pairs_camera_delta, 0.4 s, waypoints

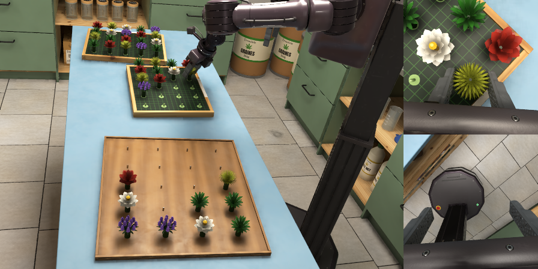R 268 -373 1594, -14 81 57, 42 -48 77, 110. L -45 -241 1593, -45 55 70, 62 -38 69, 45. Base. Camera 780, 14 -81 -57

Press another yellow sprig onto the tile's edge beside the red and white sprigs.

R: position x=+1 y=+0 z=+0 | L: position x=+0 y=-4 z=-1 rotation rx=+0.3 ry=-0.1 rz=+0.1 grip=+13 | base forward=+0 left=+0 turn_left=+0.0
